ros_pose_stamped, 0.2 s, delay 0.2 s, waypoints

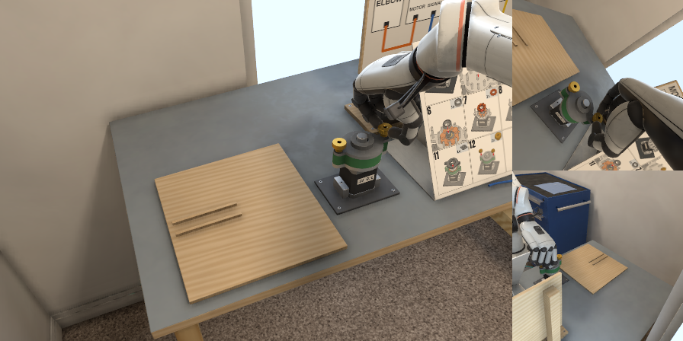R 548 -207 124, 0 -26 -97, 100 2 0, 6, tips 24 47 154, 25 85 155, 9 62 96, -14 57 86, -30 57 77. Camera 107 315 635, 65 -35 -67, -53 -85 -7
pose: {position: {x: 0.5479, y: -0.2069, z: 0.1243}, orientation: {x: 0.692, y: 0.710, z: -0.092, w: 0.093}}
gripper: {position: 0.0059}
thumb: {thumb_x: 0.0236, thumb_y: 0.0465, thumb_z: 0.1538}
index: {index_x: 0.0254, index_y: 0.0855, index_z: 0.1550}
middle: {middle_x: 0.0091, middle_y: 0.0620, middle_z: 0.0961}
ring: {ring_x: -0.0136, ring_y: 0.0568, ring_z: 0.0860}
little: {little_x: -0.0296, little_y: 0.0566, little_z: 0.0774}

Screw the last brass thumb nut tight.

pose: {position: {x: 0.5461, y: -0.2055, z: 0.1257}, orientation: {x: 0.811, y: 0.570, z: -0.105, w: 0.078}}
gripper: {position: 0.0000}
thumb: {thumb_x: 0.0253, thumb_y: 0.0514, thumb_z: 0.1520}
index: {index_x: 0.0258, index_y: 0.0813, index_z: 0.1535}
middle: {middle_x: 0.0091, middle_y: 0.0621, middle_z: 0.0907}
ring: {ring_x: -0.0145, ring_y: 0.0582, ring_z: 0.0807}
little: {little_x: -0.0299, little_y: 0.0581, little_z: 0.0734}
